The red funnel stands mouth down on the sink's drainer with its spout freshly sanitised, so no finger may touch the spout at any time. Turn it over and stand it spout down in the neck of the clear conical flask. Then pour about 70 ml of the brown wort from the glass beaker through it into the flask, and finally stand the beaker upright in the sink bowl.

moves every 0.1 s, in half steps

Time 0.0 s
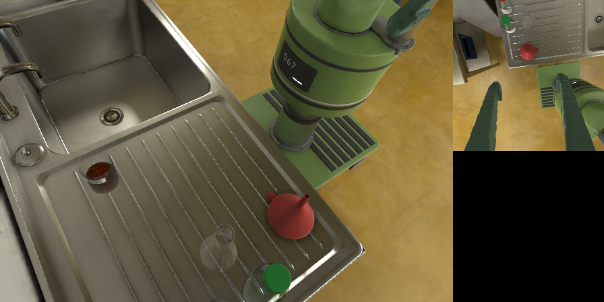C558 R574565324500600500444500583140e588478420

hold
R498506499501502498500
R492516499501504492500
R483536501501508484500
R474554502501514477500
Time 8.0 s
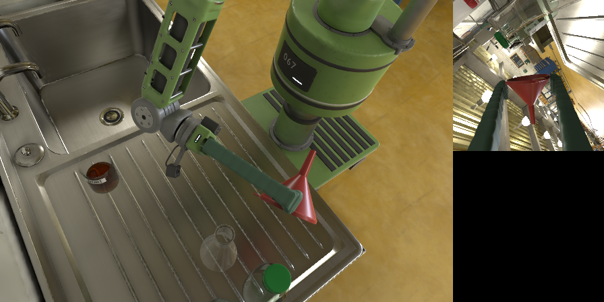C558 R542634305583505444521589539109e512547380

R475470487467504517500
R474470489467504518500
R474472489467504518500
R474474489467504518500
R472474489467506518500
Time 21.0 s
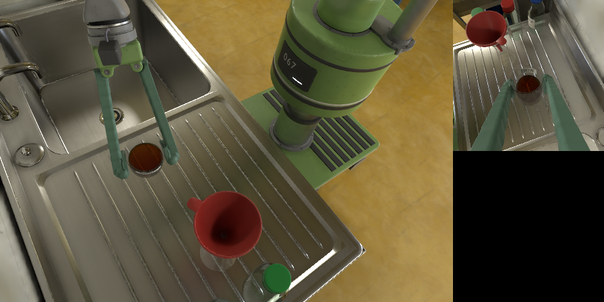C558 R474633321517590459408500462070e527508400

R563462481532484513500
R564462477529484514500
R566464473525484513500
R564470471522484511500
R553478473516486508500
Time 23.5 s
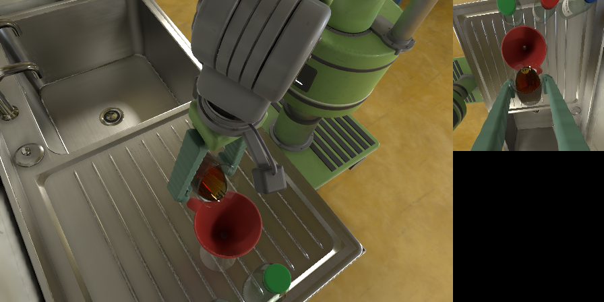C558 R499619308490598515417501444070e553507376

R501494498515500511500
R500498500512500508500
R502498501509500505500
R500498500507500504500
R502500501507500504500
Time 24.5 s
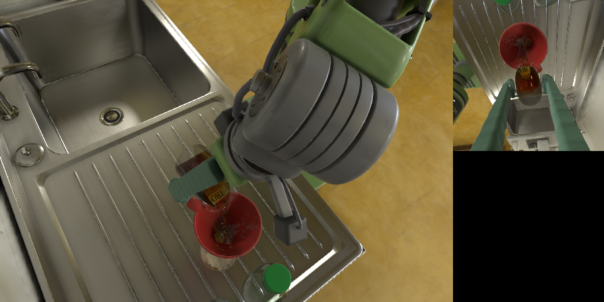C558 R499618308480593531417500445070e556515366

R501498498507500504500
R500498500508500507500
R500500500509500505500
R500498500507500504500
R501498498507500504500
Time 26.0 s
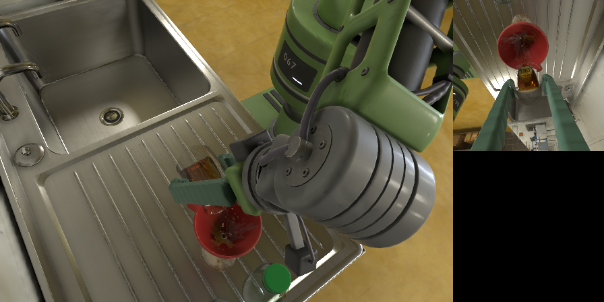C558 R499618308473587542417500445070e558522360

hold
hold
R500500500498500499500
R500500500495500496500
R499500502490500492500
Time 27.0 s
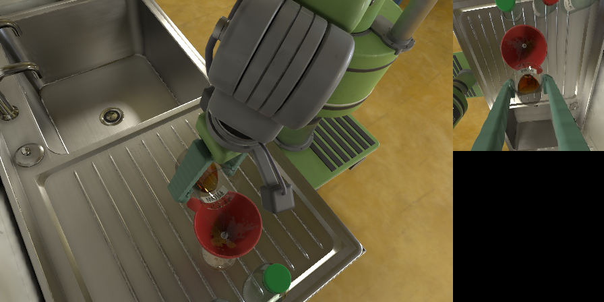C558 R499619308489598517417501444070e554510372

R496506505472500482500
R496508507472500482500
R495508509476500484500
R494506506483500488500
R497504503490500492500
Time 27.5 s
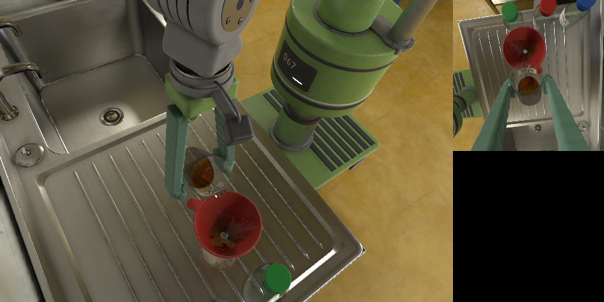C558 R498621310503600496417500444070e550502384

hold
R499500502
hold
hold
R496496507496502499500
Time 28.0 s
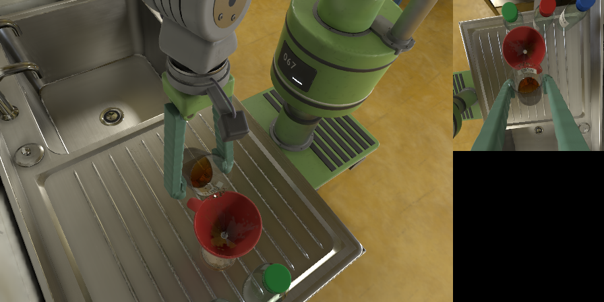C558 R498621310504600495417500444070e549502385

R491490516493502496500
R482484530488504492500
R470482541484506491500
R460480556481506487500
R455480567477508486500
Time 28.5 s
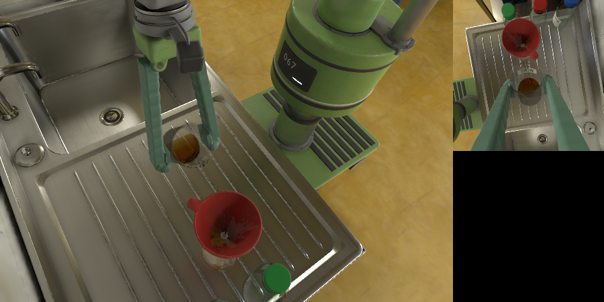C558 R491618319511598482415500448070e546498396

R448482573475508485500
R444488579477508486500
R441496582477510486500
R440504585477510486500
R438510587477510488500
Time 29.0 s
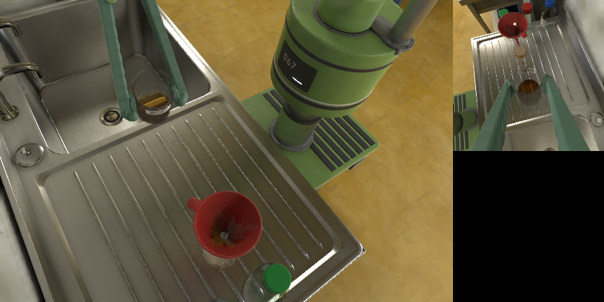C558 R474616344522587455410500456070e535497413

R438518585478510491500
R441528584480510491500
R441538582482510492500
R443548578483510494500
R446556573485512495500
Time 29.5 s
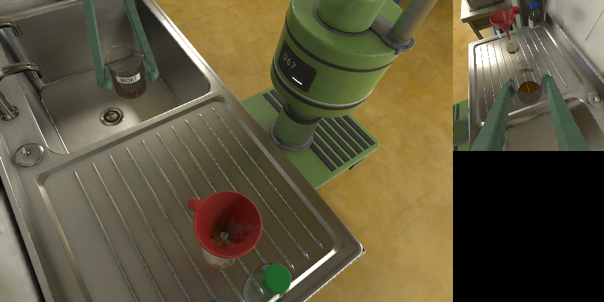C558 R458626366524574437406500465070e518507428

R452564568487512496500
R456574563489512496500
R458582558492512499500
R462586553496510501500
R465590547500510500500
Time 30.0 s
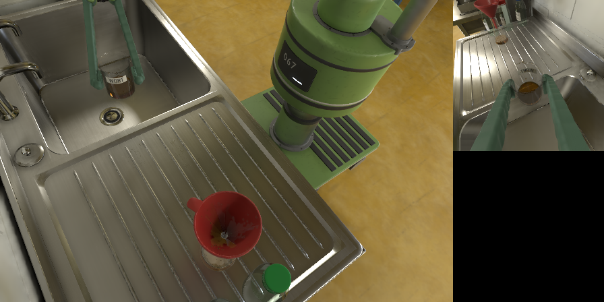C558 R446648383519567428403500474070e503525440

R469596542502512501500
R474600535501512503500
R477602530501512503500
R480604527502512501500
R482606523502512501500
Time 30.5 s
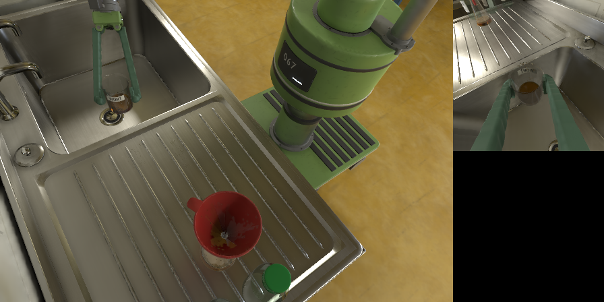C558 R439676392512567427401501484070e493546447

R487606519501512503500
R489606515501512503500
R491608514502510501500
R492608510502508501500
R494608506
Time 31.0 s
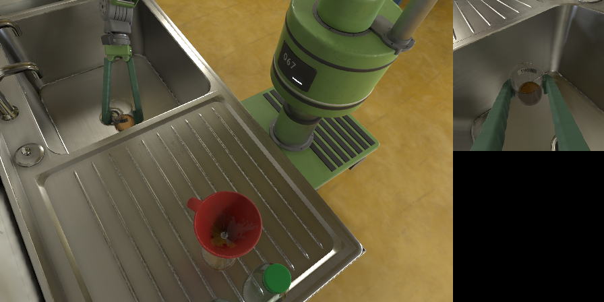C558 R437706395506567426400501492070e488570450

R497604503
R497598501
R497588501
R500574500
R500560500
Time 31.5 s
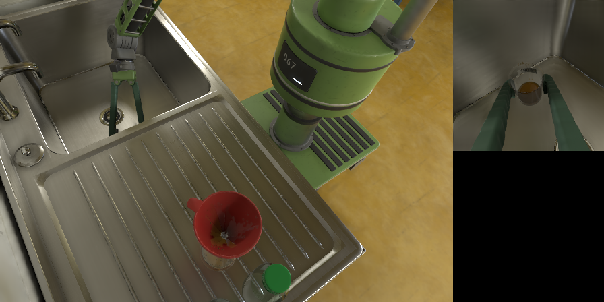C558 R436731396506567426400500492070e489596450

R498544499
R498534499
R500524500
R502516501
R499508502500502500500
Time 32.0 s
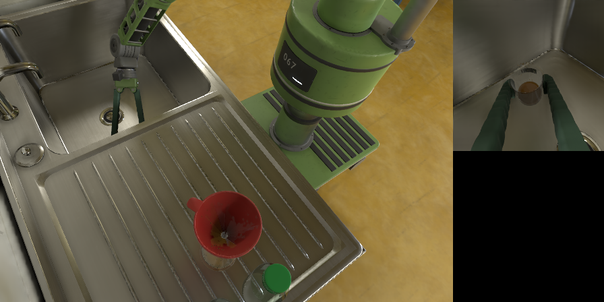C558 R436738396505567426400500493070e490605450

R500506500
hold
hold
hold
hold
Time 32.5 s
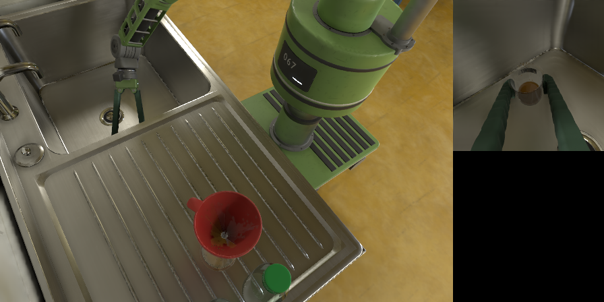C558 R436739396505567426400500493070e491606450

R500502500498500499525
hold
R499502502500500500500
hold
R500502500
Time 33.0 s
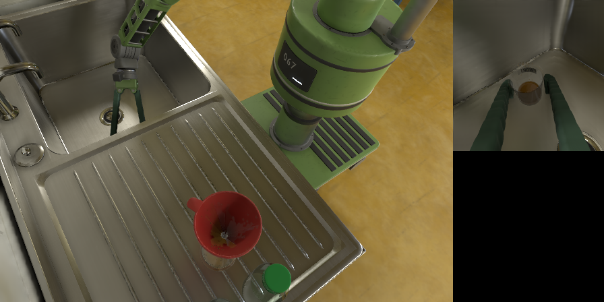C558 R436739396505567426400500493084e491607450

hold
hold
hold
R500498500
R499490502
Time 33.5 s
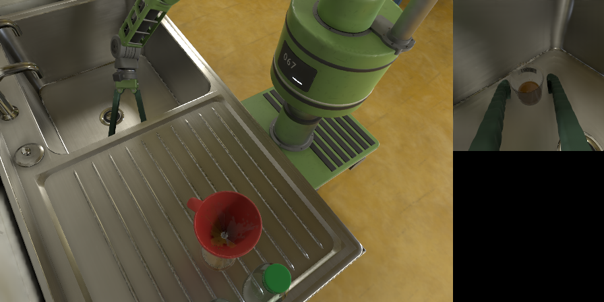C558 R436739396505567426400500493095e491607450

R501478504
R499458510500500500503
R499442515
R499428521
R500418525500498500505
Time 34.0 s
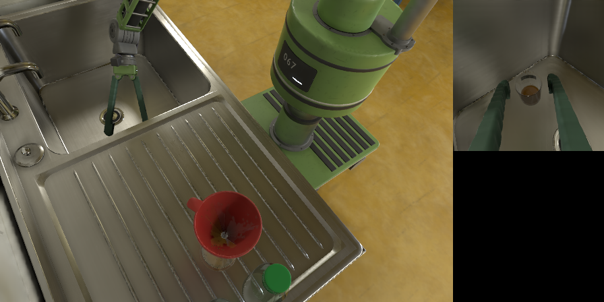C558 R436724400504567426400499494100e488592453

R499408521
R499400515
R499394508
R499392504499498497503
R500394500
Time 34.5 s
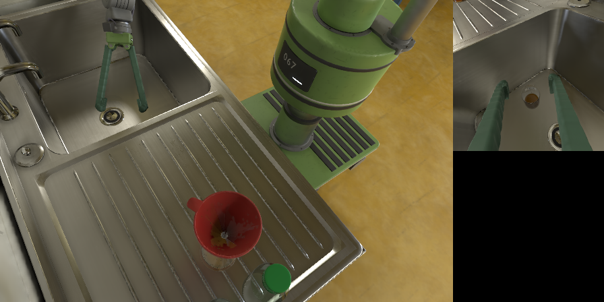C558 R436696403504567426400499494103e489565455

R500404500
R500428500
R501454498
R501480498
R500494500
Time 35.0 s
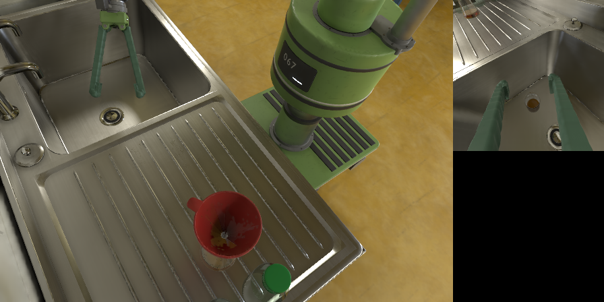C558 R436681403505567426400500493103e492551454

hold
hold
hold
hold
hold
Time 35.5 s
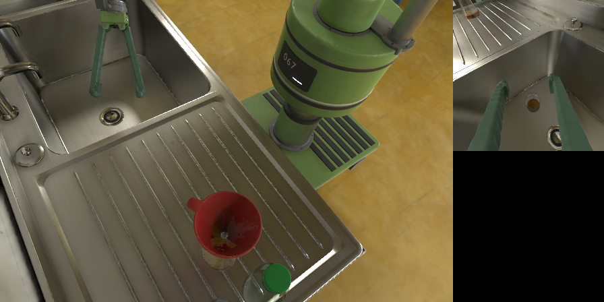C558 R436681403505567426400500493103e492552455

hold
hold
hold
hold
hold
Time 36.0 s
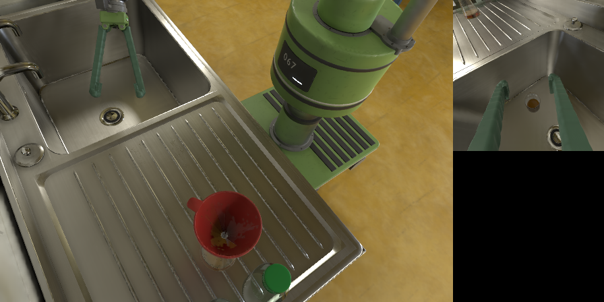C558 R436681403505567426400500493103e492552455

hold
hold
hold
hold
hold
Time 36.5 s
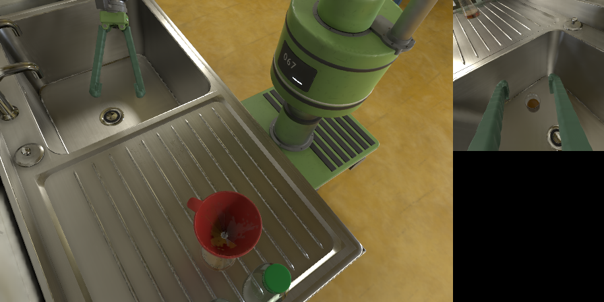C558 R436681403505567426400500493103e492552455

done
